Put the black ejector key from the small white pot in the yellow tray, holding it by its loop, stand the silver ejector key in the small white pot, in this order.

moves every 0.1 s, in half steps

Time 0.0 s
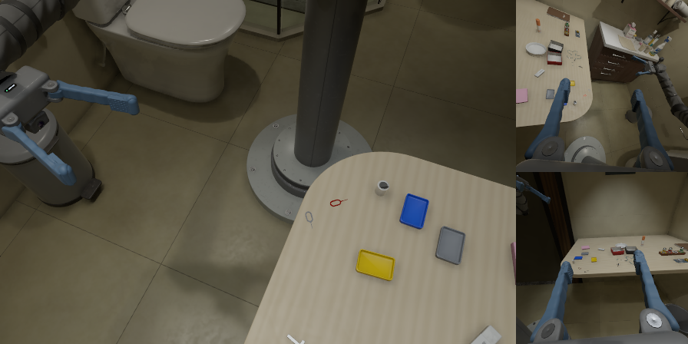C560 R444609325591507458459487410124e408613432 L562567356435550442425472560124e675577406

R500500500500500500460
R516504501500498502460
R543514504503494508460
R581526507503488514460
R615536507506482520460
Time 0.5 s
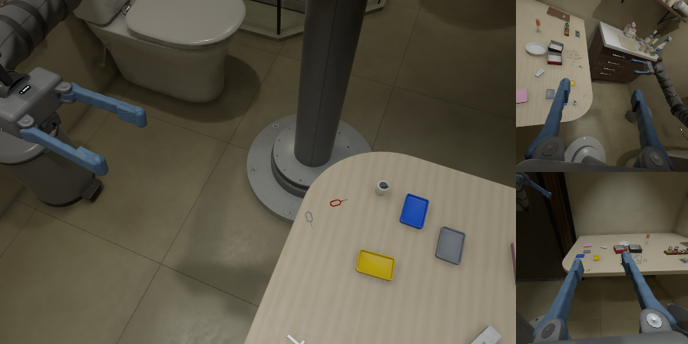C560 R451611325592511461463487408073e408614432 L562567356435550442425472560124e675577406

R639544509506480524460
R654548512508478525465
R658550514509478527500e516508460
R660552513509476527500e521510448
R660552513509476527500e528510437
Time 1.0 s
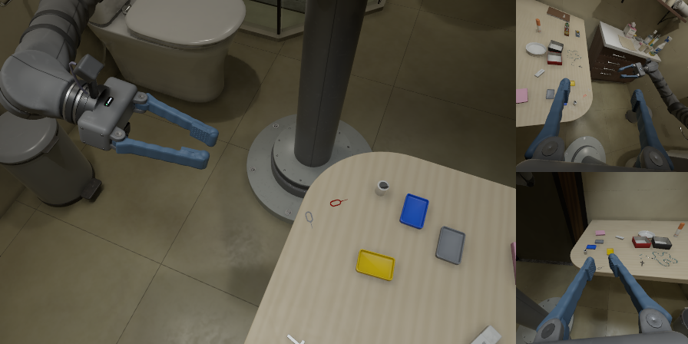C560 R480620327593529477480487403028e411615426 L562567356435550442425472560124e675577406

R662550513509476527500e533510427
R662552513509476527500e543512420
R660552511509476527500e552514413
R660556511509476527500e564516408
R658558512509476527500e573516403
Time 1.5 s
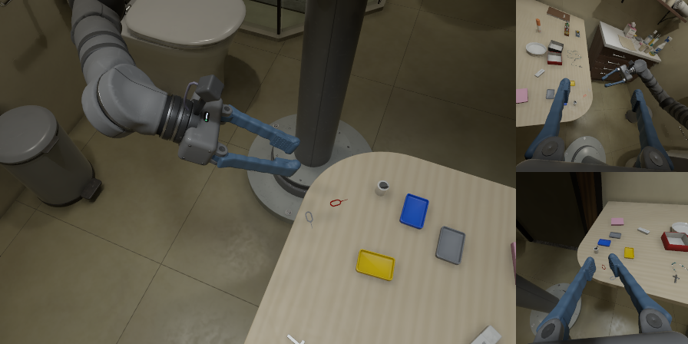C560 R511631330589546494498491400028e419618410 L562567356435550442425472560124e675577406

R654562512507476528500e582514404
R648566512507476528500e590512405
R636566512506478526500
R624562511506480522500
R607554508506482520500
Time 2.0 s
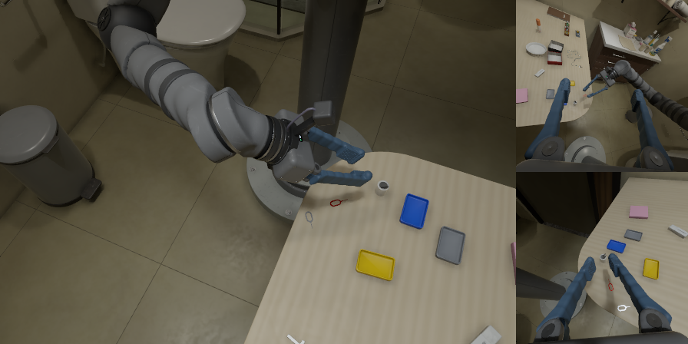C560 R538643332580559510514497401028e436620393 L562567356435550442425472560124e675577406

R591546508505484516500
R567534506503488512500
hold
R516508503500498504500
R506502499
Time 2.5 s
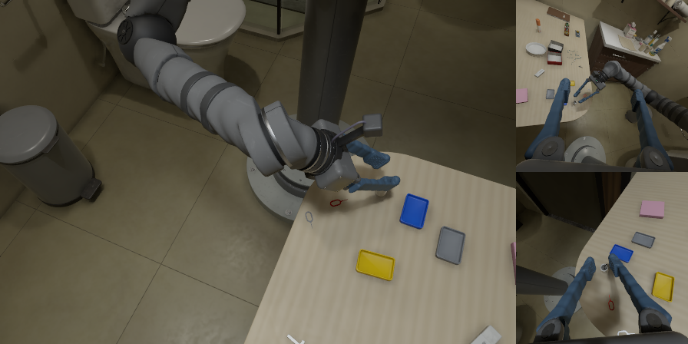C560 R549649333575564516521500402028e446620385 L562567356435550442425472560124e675577406

hold
hold
R502502500
R508514501
R516526503
R518536504
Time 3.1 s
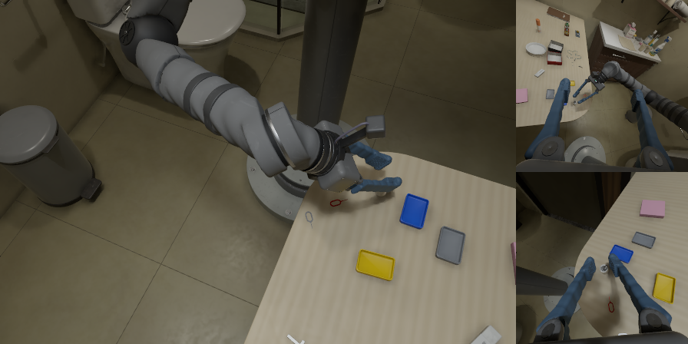C560 R550650333575564516521500402028e447620385 L562567356435550442425472560124e675577406

R516538503
R510536503
R506530501
hold
R500510500
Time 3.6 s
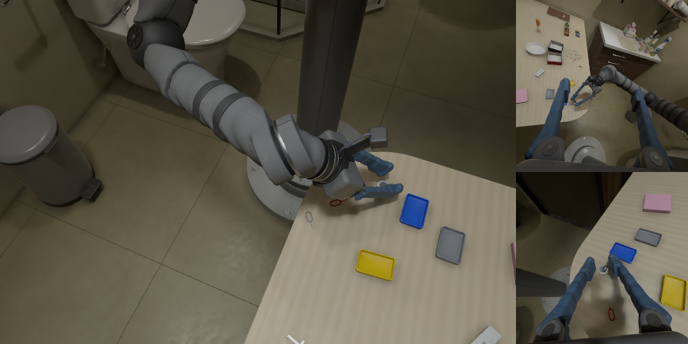C560 R552656333575564516521500402028e449623386 L562567356435550442425472560124e675577406

hold
hold
hold
R500500500500500500472
hold
hold
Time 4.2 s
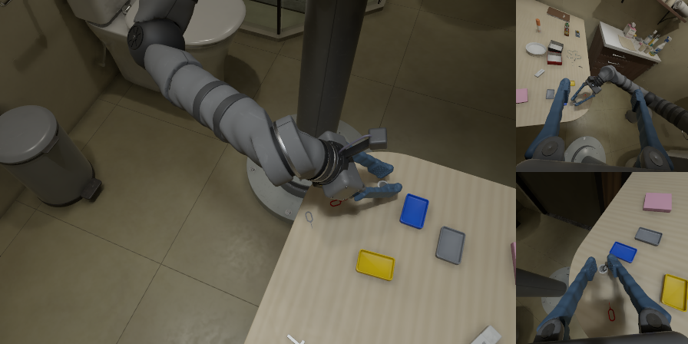C560 R552657333575564516520500402012e449623386 L562567356435550442425472560124e675577406

hold
hold
hold
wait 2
R500474500e500496496
R500450496500500502500e499486488
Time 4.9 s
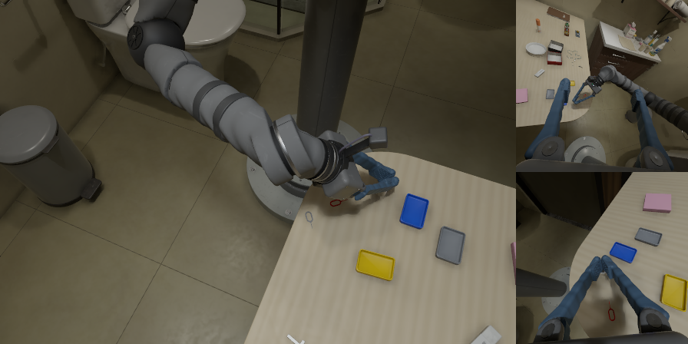C560 R552655333575564516520500402000e449623386 L562567356435550442425472560124e675577406

R496436482503502510500
R493446465506506522500
R491472441509508535500
R487496419513512549500
R483514401513516559500
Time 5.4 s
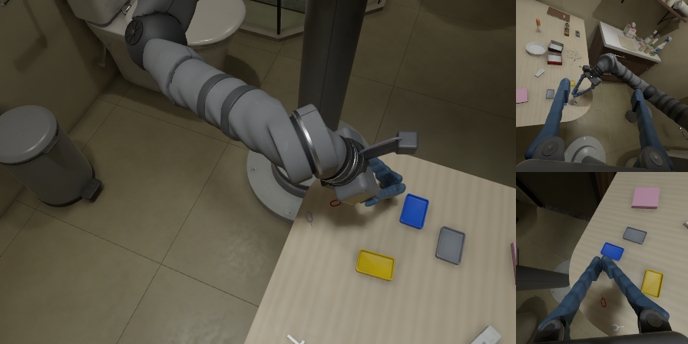C560 R551649324563576517515509402000e453613376 L562567356435550442425472560124e675577406

R480520391512518565500
R478522390508520566500
R478520394506522564500
R479518406503520556500
R483516419500518548500
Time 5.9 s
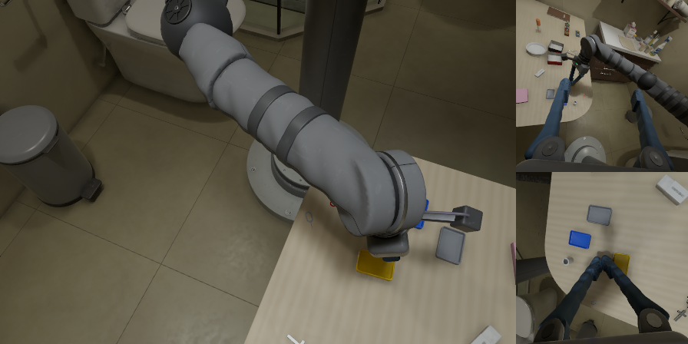C560 R547653304530594517497519402000e474593360 L562567356435550442425472560124e675577406

R486522439500514538500
R490532457499510528500
R494538474
R497538488
R500528496
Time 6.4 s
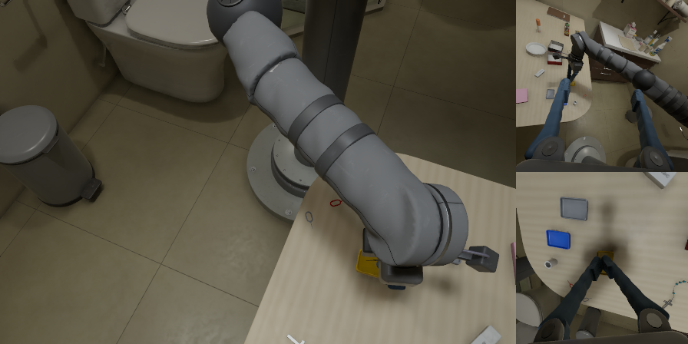C560 R545659297517597516489518402000e491586358 L562567356435550442425472560124e675577406

hold
R500508500
hold
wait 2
R500500500500500500510
R500500500500500500506
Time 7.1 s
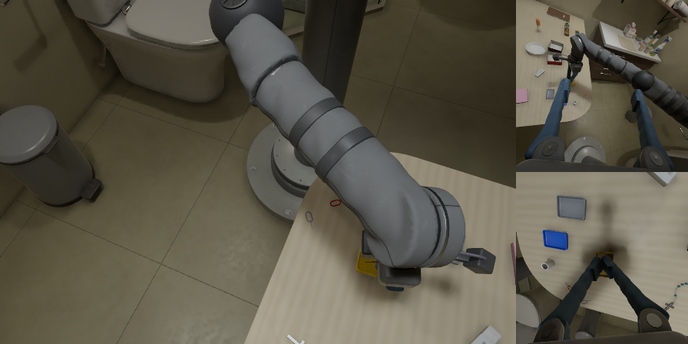C560 R545660297517597515489517402000e492587359 L562567356435550442425472560124e675577406

hold
hold
hold
hold
hold
hold
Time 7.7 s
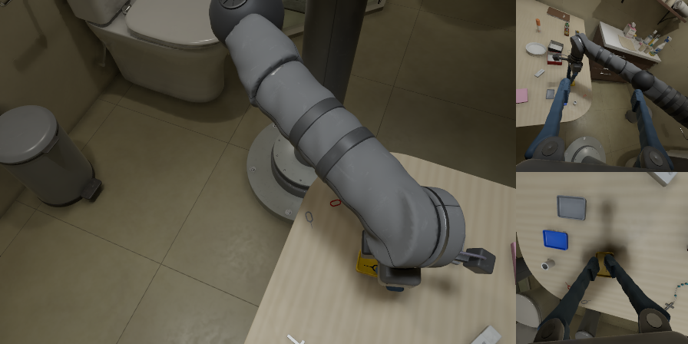C560 R545660297517597515489517402012e492587359 L562567356435550442425472560124e675577406

R489482507498496502508
R475466516496492502500
R443458535491484507500e386508500
R415464556487478509500
R392478572483472514500
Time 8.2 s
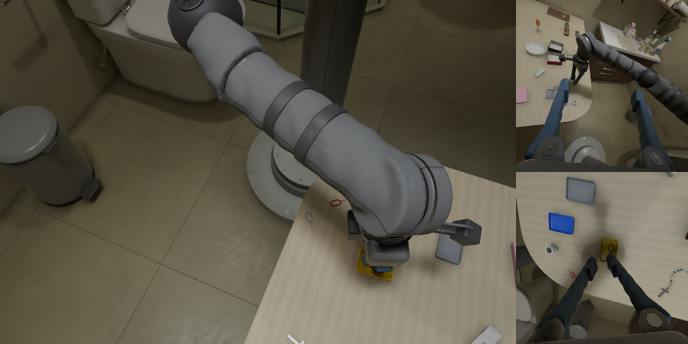C560 R537654302512599511497511401020e478588358 L562567356435550442425472560124e675577406

R383490581483470514500
R385504581483468516500
R394512574487470513500
R413526560489476513500
R438532544495482509500
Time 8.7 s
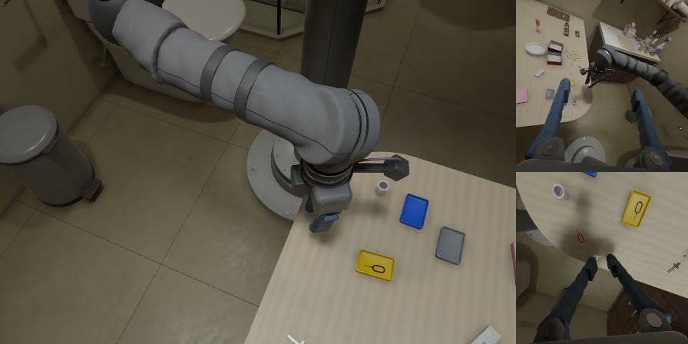C560 R517656316502600501515500401020e450589365 L562567356435550442425472560124e675577406

R462528528497490506500
hold
hold
hold
hold
R500502500
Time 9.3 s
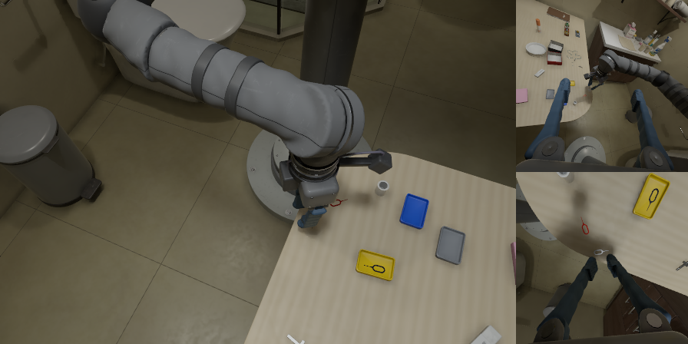C560 R513658319500600500518500402020e445590367 L562567356435550442425472560124e675577406

hold
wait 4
R508512501e508514501
R516522503
R518530502
R516528501
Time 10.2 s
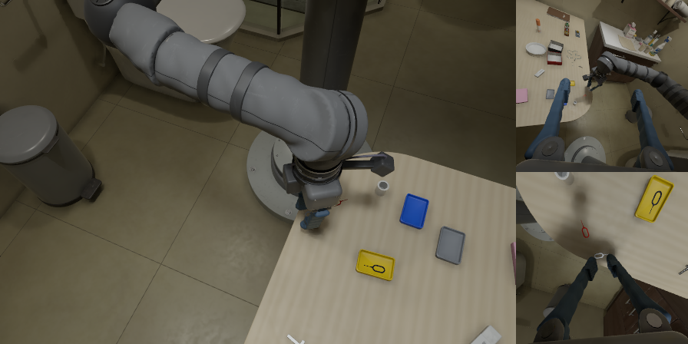C560 R515661319500600500518500402020e447592367 L562567356435550442425472560124e675577406

R510524501
R506520501
R502516500
R500512500
R500510500
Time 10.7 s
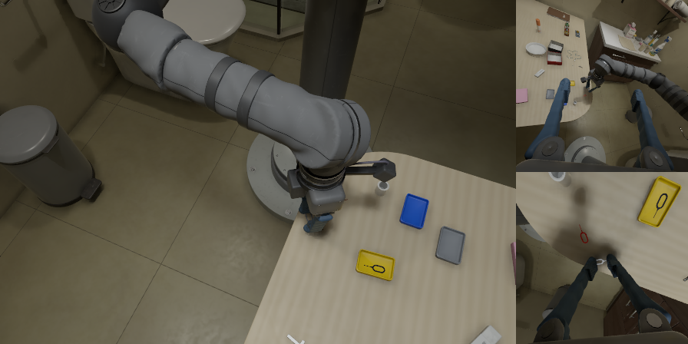C560 R516665319500600500518500402020e449594368 L562567356435550442425472560124e675577406

R500508500
R500508502
R500510502
R498514504
R499518506500498500500
R499520506502490500500
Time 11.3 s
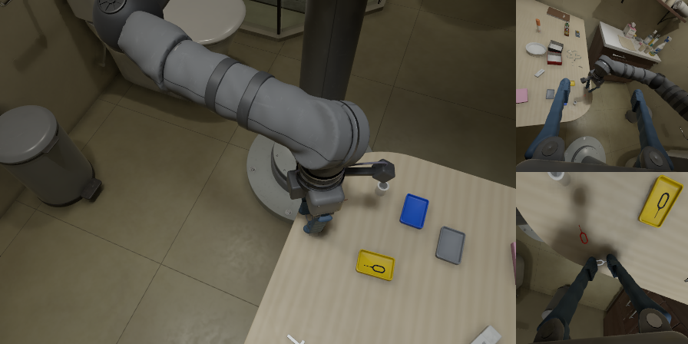C560 R516666319500600499518499402020e449595368 L562567356435550442425472560124e675577406

R499520506502478500500
R498520504502462500500
R498520504500448500500
R496520504500448502500
R496518504500454502500
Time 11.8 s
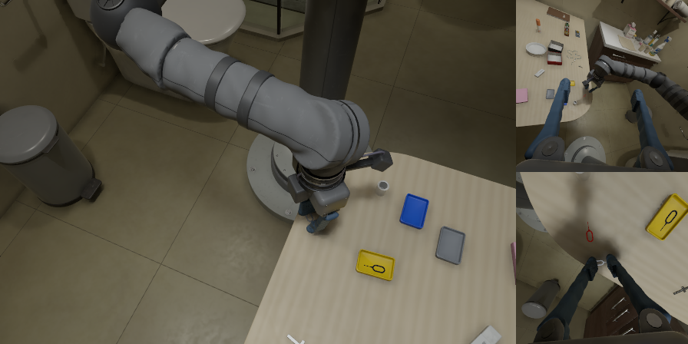C560 R517666319501600500540499408019e448593367 L562567356435550442425472560124e675577406

R492514505500470502500
R491510509
R485508515
R484508520
R484508522
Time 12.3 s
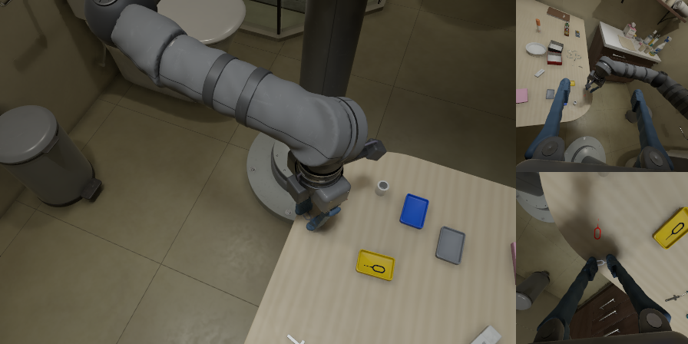C560 R516666321500600499552500414019e447591367 L562567356435550442425472560124e675577406

R488508519
R491508515
hold
hold
hold
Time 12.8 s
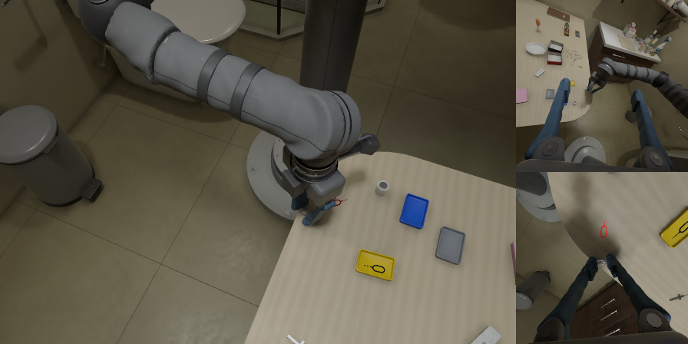C560 R514666323500600499552499414019e445591368 L562567356435550442425472560124e675577406

R496508504
R494508505e497512506
R495508507
R493508507
R494502505
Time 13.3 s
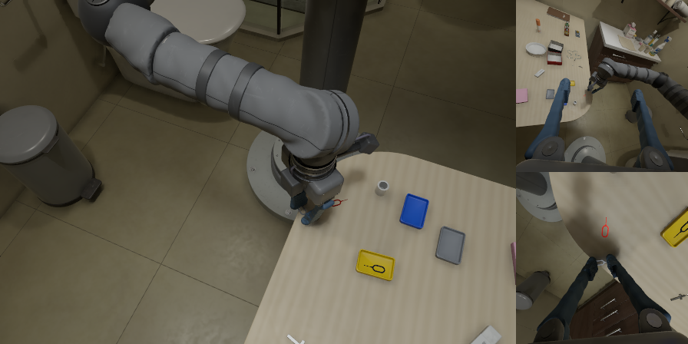C560 R514666323500600499552499414019e444592369 L562567356435550442425472560124e675577406

R494496505500498498500
R495494507495492492500
R495494511489486485500
R494498517480478476500
R494500521473470466500
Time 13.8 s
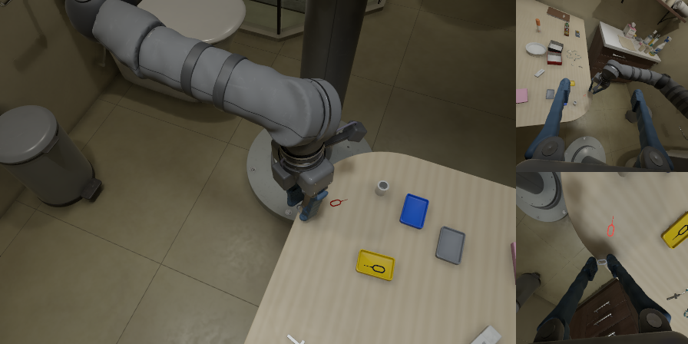C560 R513665325508599493558490419020e438593372 L562567356435550442425472560124e675577406

R494504521468462459500
R495504516464458455500
R497504508462458453500
R500506502461458451500
R502506496461458451500
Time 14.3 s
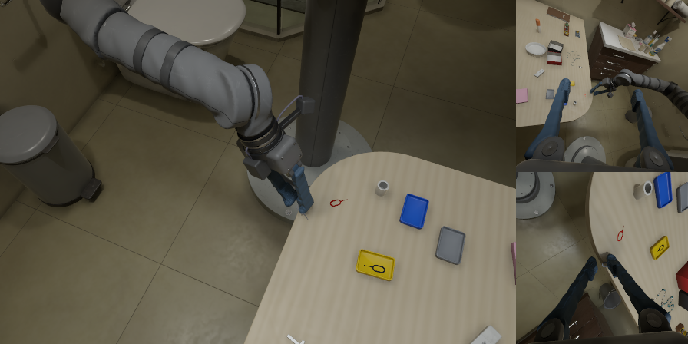C560 R512666327540589478569455443020e421599390 L562567356435550442425472560124e675577406

R503508494461458451500
R503506492464462455500
R503504490468468461500
R503502488473476468500
R501502490480482476500
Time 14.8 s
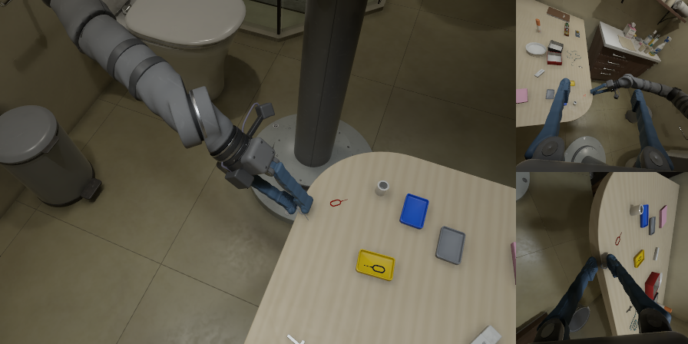C560 R513667326567569474563428472020e413602402 L562567356435550442425472560124e675577406

R501502494487488485500
hold
hold
hold
hold
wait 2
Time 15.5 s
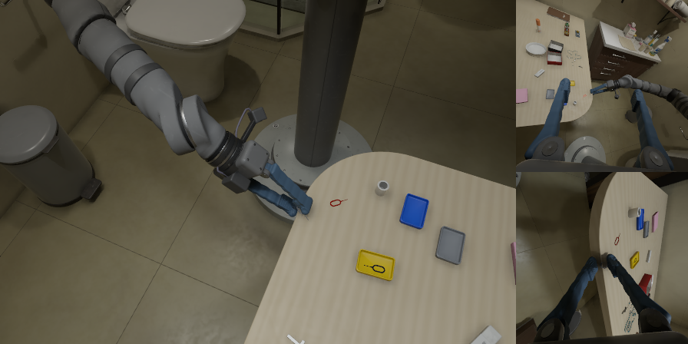C560 R513668325572565473561424478020e413604403 L562567356435550442425472560124e675577406

hold
R500498502
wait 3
R500502500500500498480
hold
hold
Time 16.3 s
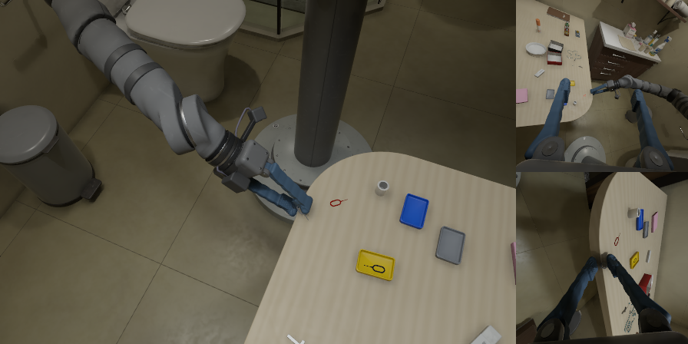C560 R513667326572564473560423478020e413604404 L562567356435550442425472560124e675577406

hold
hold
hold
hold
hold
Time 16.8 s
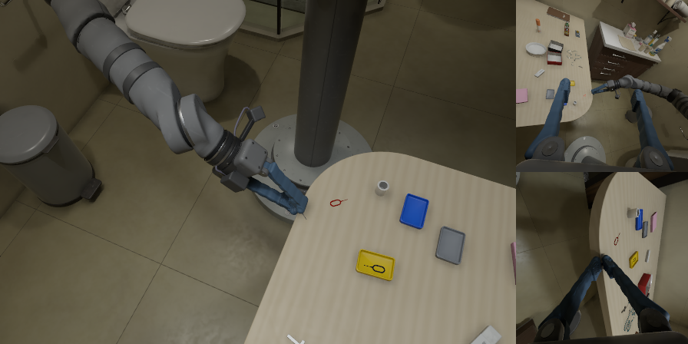C560 R513667326572564473560423478003e413603404 L562567356435550442425472560124e675577406

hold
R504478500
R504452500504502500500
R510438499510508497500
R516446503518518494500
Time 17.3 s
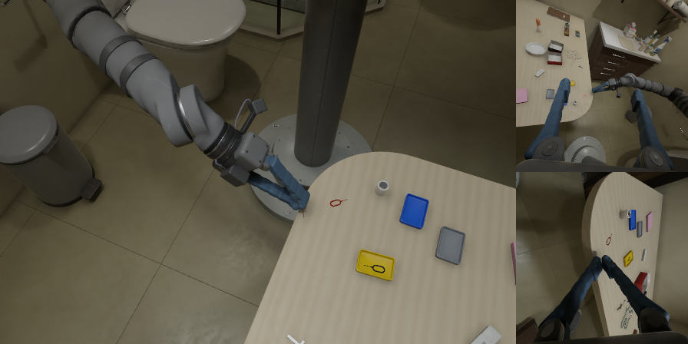C560 R514661326572564473559423475002e412601403 L562567356435550442425472560124e675577406

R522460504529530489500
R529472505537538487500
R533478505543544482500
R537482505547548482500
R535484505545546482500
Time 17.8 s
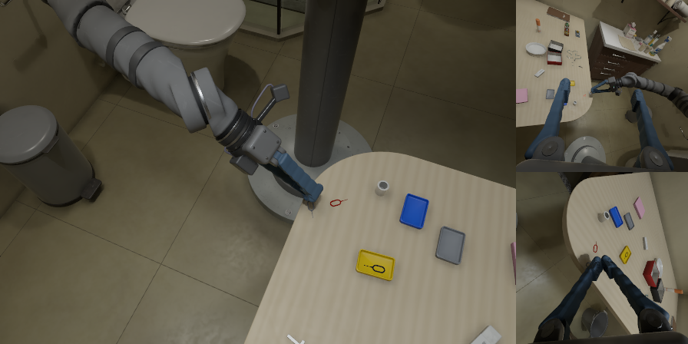C560 R519656327571565471541429442000e412601402 L562567356435550442425472560124e675577406

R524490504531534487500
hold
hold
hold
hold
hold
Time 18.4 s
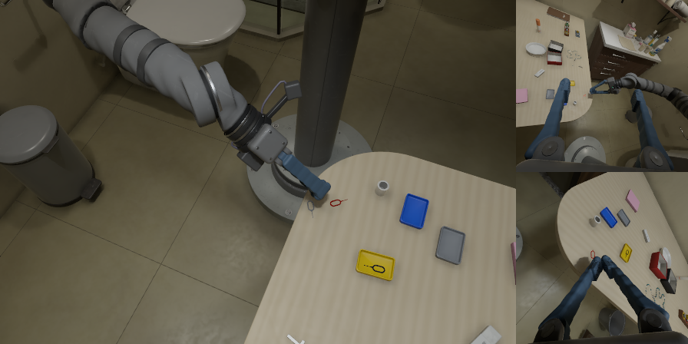C560 R522655327570564469530434431000e414602402 L562567356435550442425472560124e675577406

R498500498507504505520
R494502497513508513500
R491502495522514522500
R488502495531520531500
R485504493540528541500
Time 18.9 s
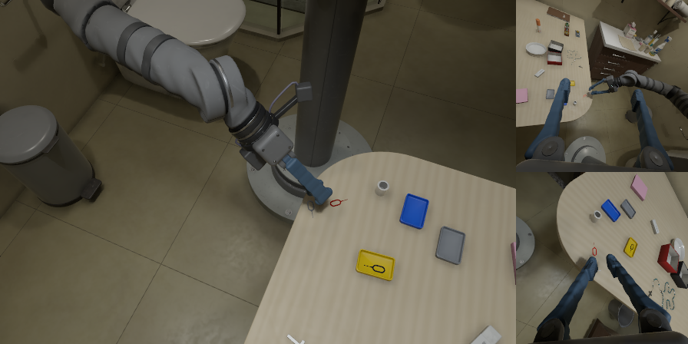C560 R520655326560575473532447422020e416601398 L562567356435550442425472560124e675577406

R481506492545534548500
R479508490545540554500
R477510492543542556500
R479510494539540555500
R482510496533536551500
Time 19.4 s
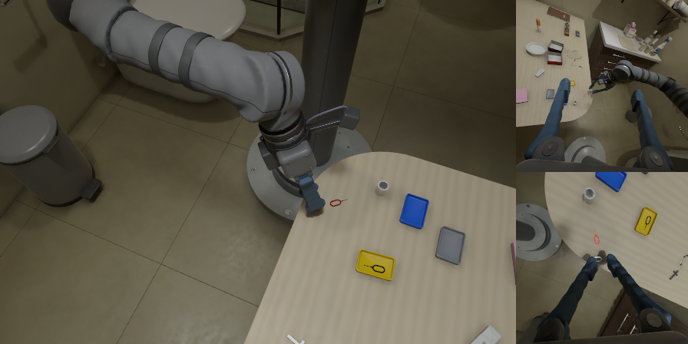C560 R517657325526596487521481404020e428595381 L562567356435550442425472560124e675577406

R486508495528532544500
R488506497524526538500
R490506497519522530500
R492504499514516525500
hold
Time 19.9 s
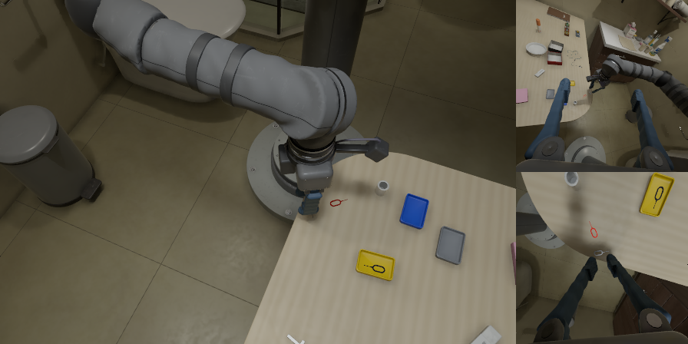C560 R514658324502600499508498400020e441589370 L562567356435550442425472560124e675577406

R498500500505506510500
R500502500502502504500
hold
R500500500
hold
R502502500
R508510499
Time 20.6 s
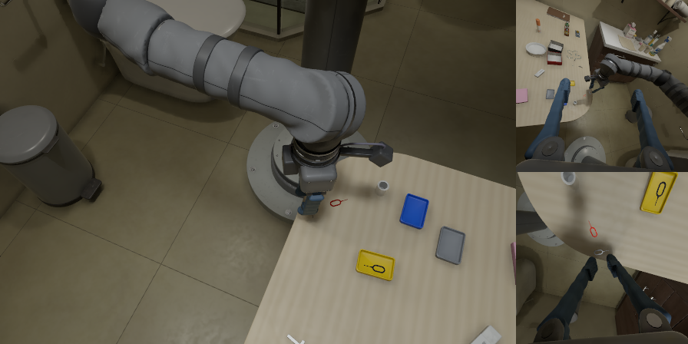C560 R514658324500600500506500400020e443588368 L562567356435550442425472560124e675577406

R516522501500498500500
R518528502
R516530503500496500500
R510526501
R504520500
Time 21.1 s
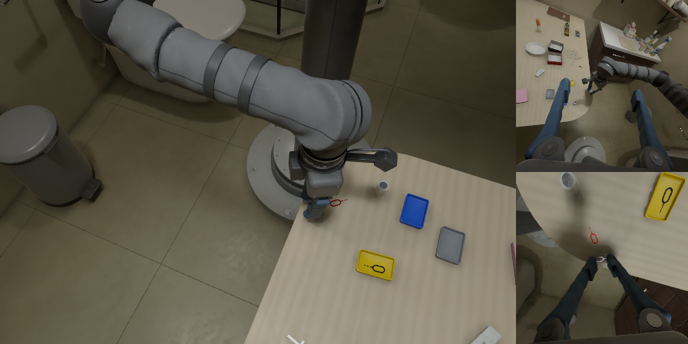C560 R517663325500600500508500400020e446591367 L562567356435550442425472560124e675577406

R502514500
R500510500
R500510500
R500508500
R500510502
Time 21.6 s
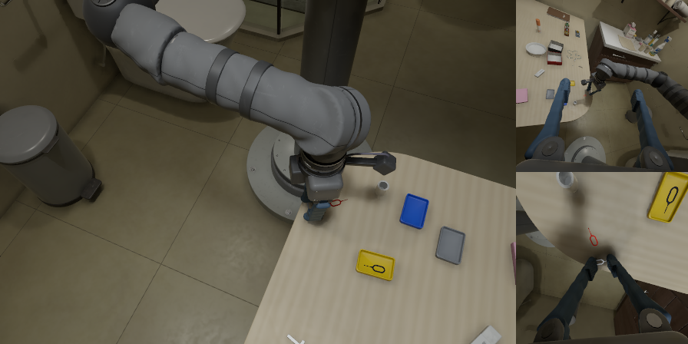C560 R517665324500600500508500400020e446592368 L562567356435550442425472560124e675577406

R500510502
R498512504
R499518506
R499518506500492500500
R499518506500482500500
R499518506502468500500
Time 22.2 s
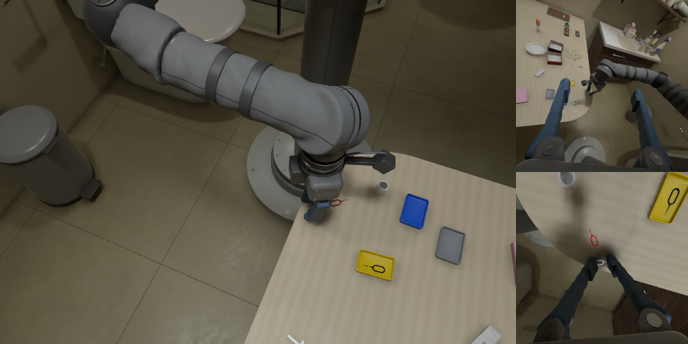C560 R517666325500600499511499401019e446592368 L562567356435550442425472560124e675577406

R498518504502456500500
R496518504502448500500
R496518504500442502500
R494518503500442502500
R494518503500442502500e500498500
